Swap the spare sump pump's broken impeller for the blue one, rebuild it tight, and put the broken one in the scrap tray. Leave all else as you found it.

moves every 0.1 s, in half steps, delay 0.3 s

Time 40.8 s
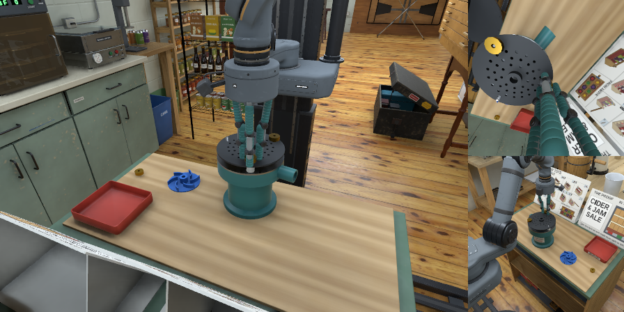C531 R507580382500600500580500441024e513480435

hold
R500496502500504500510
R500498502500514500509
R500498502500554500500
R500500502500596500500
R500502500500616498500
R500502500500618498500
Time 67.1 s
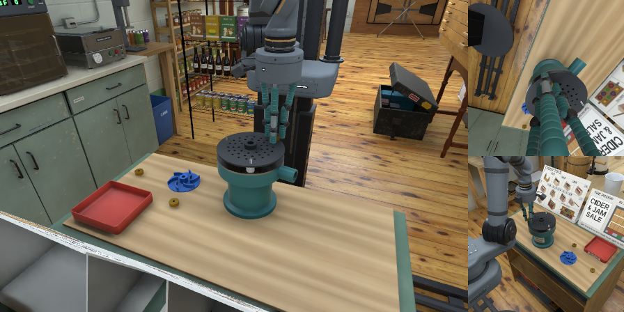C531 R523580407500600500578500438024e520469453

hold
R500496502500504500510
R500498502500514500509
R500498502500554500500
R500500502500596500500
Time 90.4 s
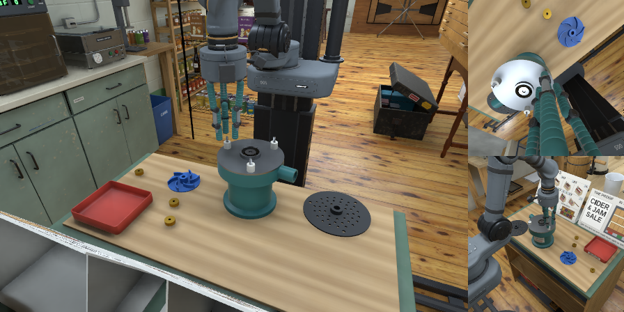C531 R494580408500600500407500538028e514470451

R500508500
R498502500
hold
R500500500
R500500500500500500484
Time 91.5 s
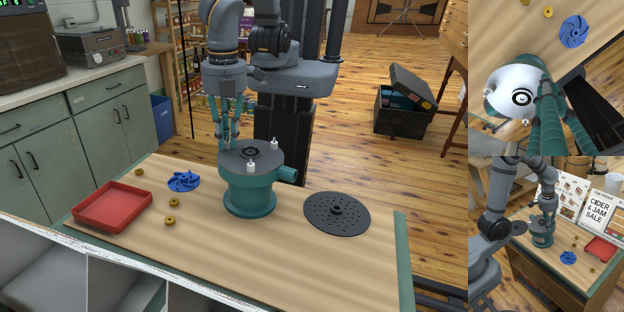C531 R494586408500600500407500538017e513471447

R500482500
R500464500
R500450500
R495446503
R470456519
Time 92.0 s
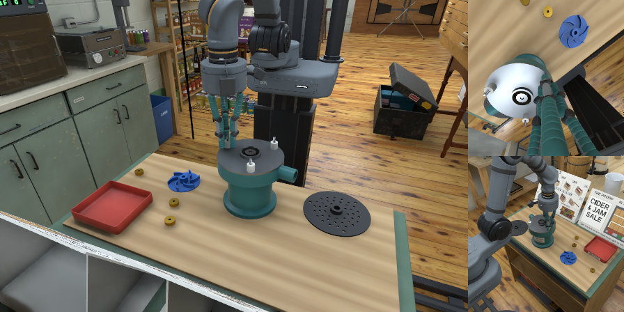C531 R494584408500600500407500538016e513471448

R441474538
R413498558
R397520567
R397544569
R401560566
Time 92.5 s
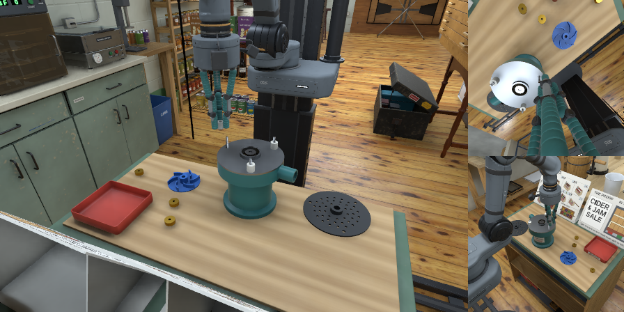C531 R488572412500600500407500538016e513468456

R403568564
R406570563
R406572563
R406574561
R408578559
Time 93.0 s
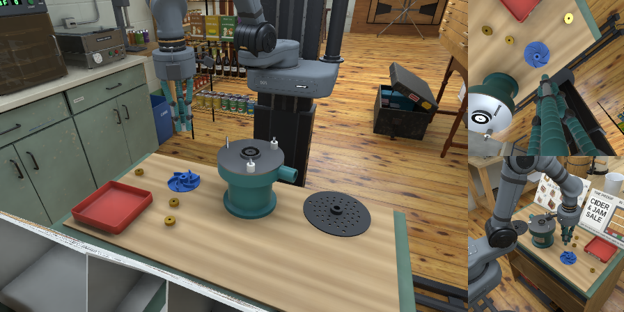C531 R461584430501600500407501538016e493471460

R415582554
R438590540
R463594524
R484576509
R494552499
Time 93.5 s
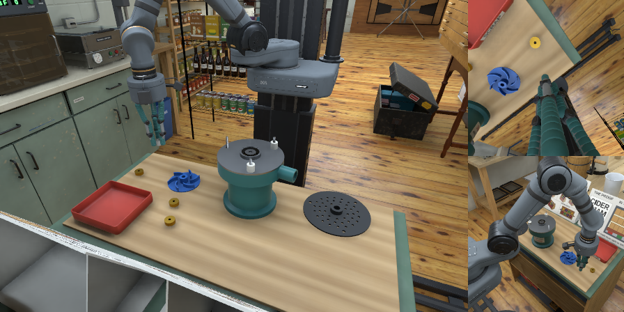C531 R437605446502600500407502538016e466484462

R500526498
R502508498500500502500
hold
hold
R502506498500500500513
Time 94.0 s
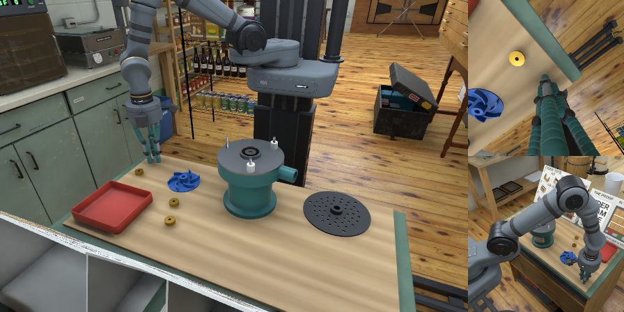C531 R432622450500600500407500538016e455496461

hold
hold
hold
R500498500
R500482500
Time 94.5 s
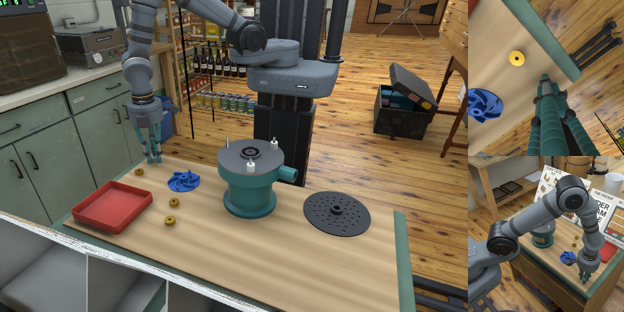C531 R432623450500600500407500538019e455496461

R500460498
R505436495
R515420486
R538414466500500498500
R563416444
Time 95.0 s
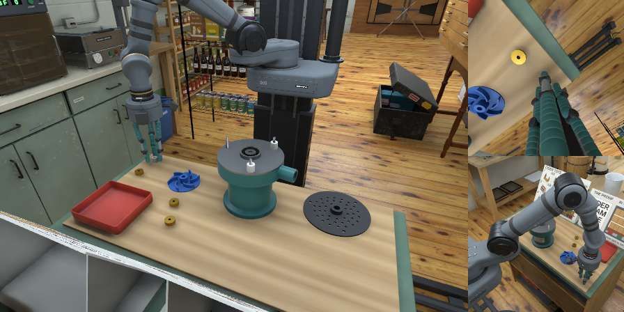C531 R432619450500600500407500538029e458492461

R577424432
R579428429
R581430429
R581430429
R582432427
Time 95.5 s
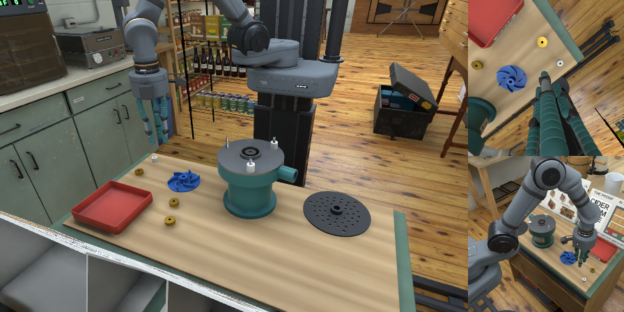C531 R443597439500600500407500538029e476478461

R584436425
R587446422
R591458419
R594476415
R596488413
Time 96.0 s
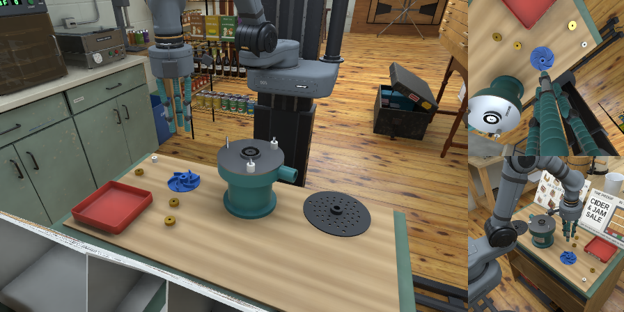C531 R465578420500600500408500538029e498471457

R596496413
R594500415
R589502422
R576504434
R553508452
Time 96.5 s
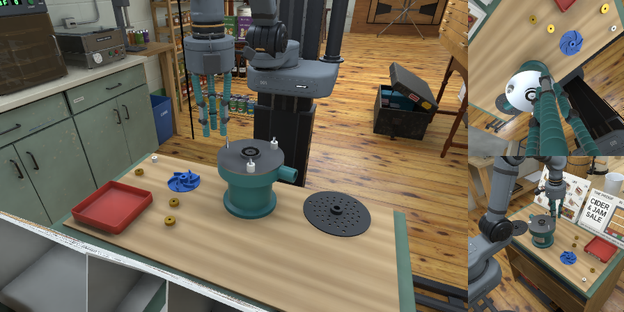C531 R490572398500600500408500538029e512472446

R531512471
R512508488
hold
hold
hold
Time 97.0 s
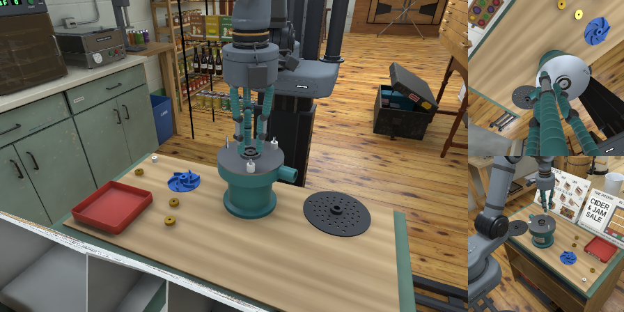C531 R507573382500600501408500538029e520476435

hold
R500522500
R498544500
R498548498
R500540500
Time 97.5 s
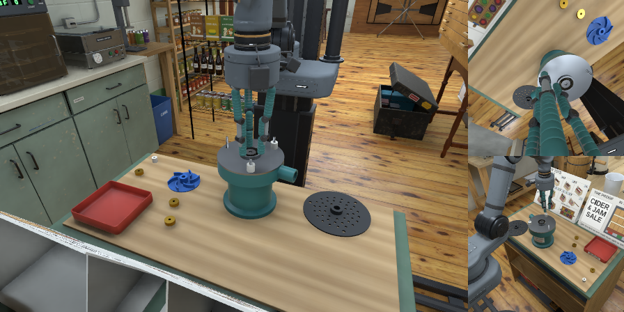C531 R508574382500600500407500538029e521476435

R500528500
R500520500
R500510500
hold
hold
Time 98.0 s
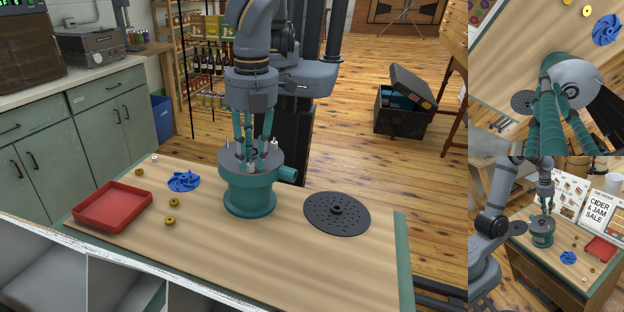C531 R508584382500600500408500538029e520479431

R500500500500500500483
hold
hold
hold
hold
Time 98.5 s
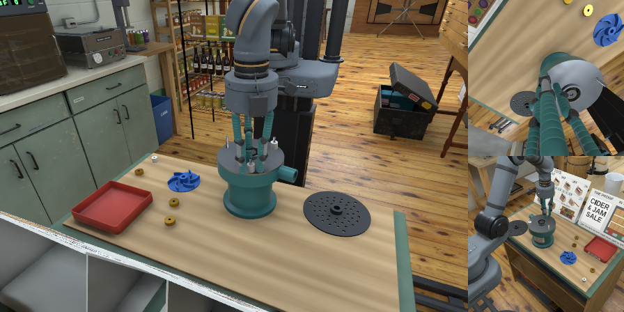C531 R508586382500600500407500538028e520480430

hold
R500496500500500500494
R500482500
R500464500
R500450500
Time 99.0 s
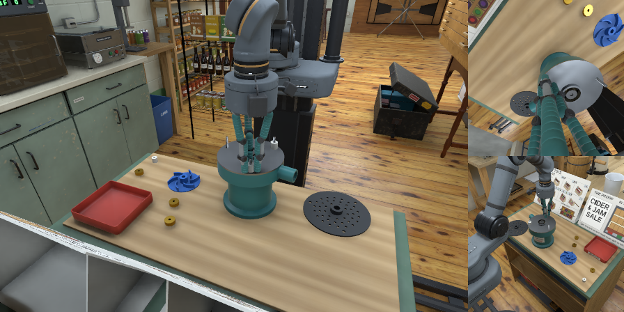C531 R507586382500600500407500538016e519480430

R506446501
R535458500
R569472502
R603486502
R623498503
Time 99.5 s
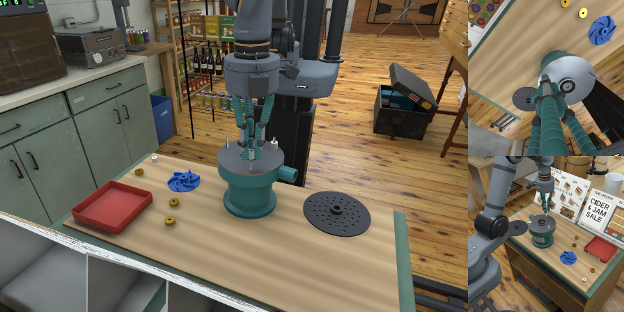C531 R508577382500600500408500538016e521477434

R627512504
R625524506
R619542505
R615556504
R609568503
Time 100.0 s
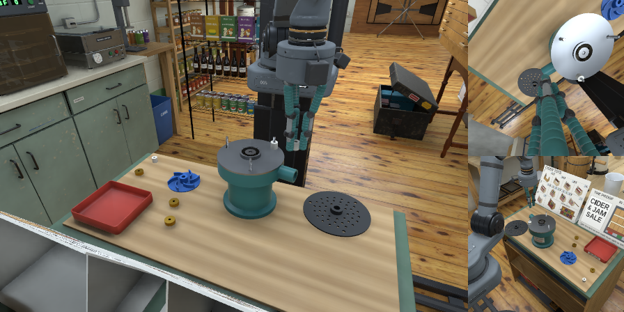C531 R535573383500600500407500538016e536474436

R605572502
R605574502
R605574504
R601578503
R591584502
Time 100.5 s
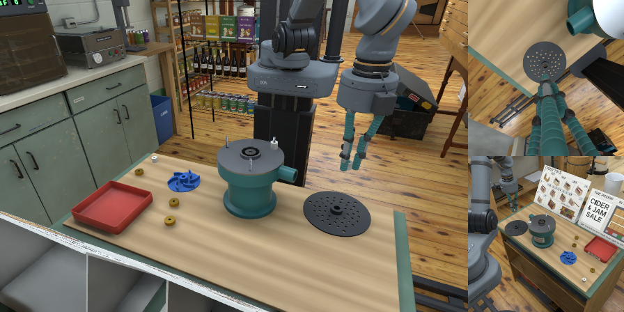C531 R565588384499600501408499538016e554480430

R565592499
R537592498
R514574498
R502550498
R498524500
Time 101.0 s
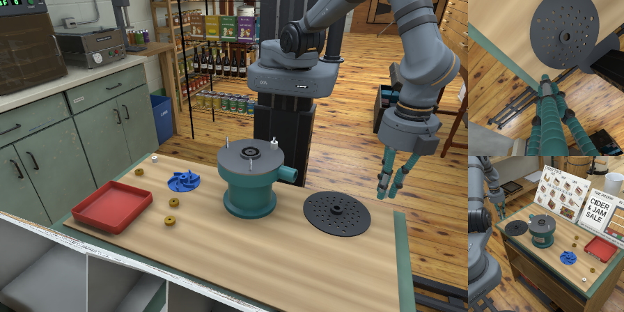C531 R590611385499600501407499538016e574494421

hold
hold
R498502498500500500513
hold
hold
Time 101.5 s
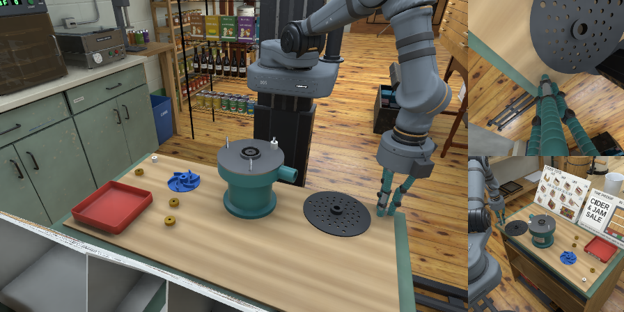C531 R592622385500600500407500538016e577501417

R498500500
hold
hold
R500490500
R500472500
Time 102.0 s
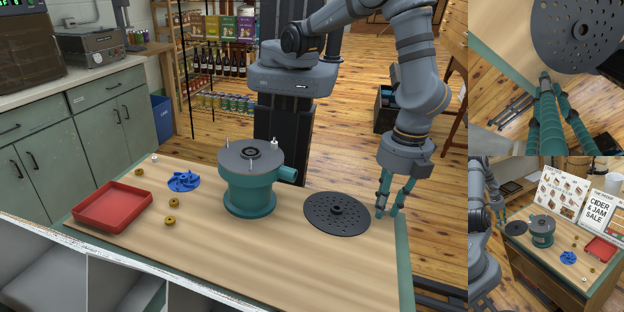C531 R592623385500600500407501538029e577501417

R496448501
R489424502
R470412509
R442412520502500500500
R418416526
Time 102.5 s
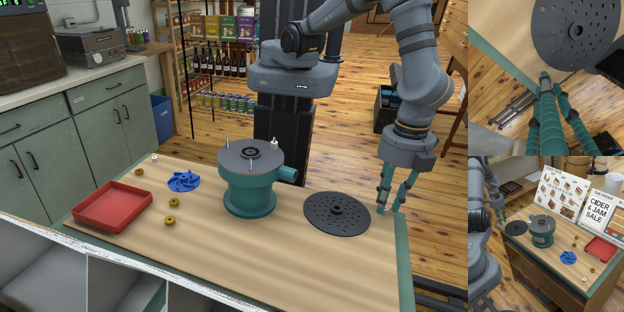C531 R592618385500600500407501538029e576497419

R405420530
R403422532
R405422532e437452560
R403426532
R399432533
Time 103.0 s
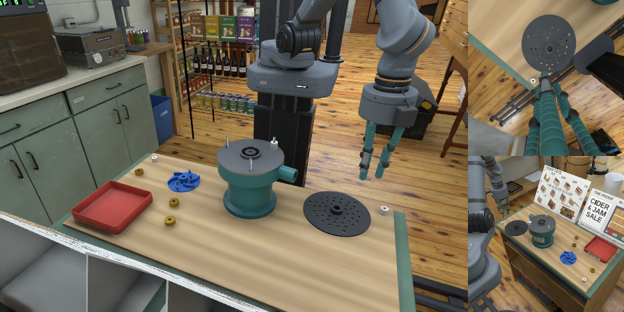C531 R575593390501600499407501538029e561479431

R390444536
R384462537
R388480537
R397494533
R416504526
